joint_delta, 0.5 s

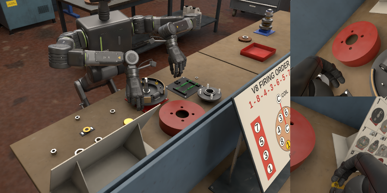R joints 112 28 -105 100 64 -84 98, 560 -112 915, 1 0 -100, 92 -39 1, 7, tips 15 36 125, 24 58 125, 6 58 126, -10 42 57, -22 41 52. L joints 104 50 -84 121 66 -81 65, 486 155 964, 1 -1 -100, -99 11 -1, 18, tips 15 -30 125, 23 -63 125, 6 -63 125, -10 -40 66, -21 -39 59. Torso joints 212. Base. Camera 1366 -592 1639, -69 44 -58, 55 83 -3

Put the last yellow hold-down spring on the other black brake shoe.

R497497499491500503495493t500507498i499497499m500496498r500500500l501499501 L498497499492499503496501t500500500m500500500r500500500l500500500 B455492500
